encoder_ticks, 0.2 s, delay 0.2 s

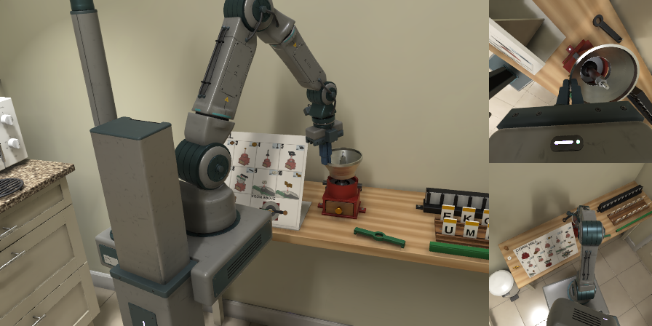R joints 14 24 -7 117 4 34 97, 489 -157 196, 8 -4 -100, 86 -51 9, 4. Torso joints 584. Base. Camera -681 -590 727, 78 49 -39, 51 -86 -6
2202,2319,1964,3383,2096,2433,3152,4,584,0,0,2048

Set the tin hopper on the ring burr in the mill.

2222,2338,1972,3363,2109,2465,3131,0,584,0,0,2048
